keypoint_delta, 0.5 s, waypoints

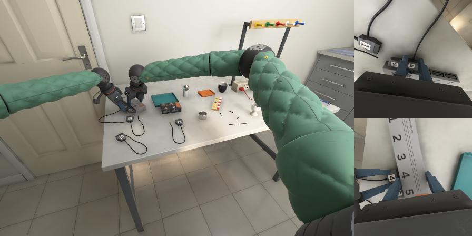R -239 460 781, -27 92 29, 74 0 67, 65. L -305 473 743, 25 94 22, -67 1 74, 27. Camera 496, 0 59 81, 100 0 0

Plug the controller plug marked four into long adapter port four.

R500500500507500506492500493 L504500504519500479482500519
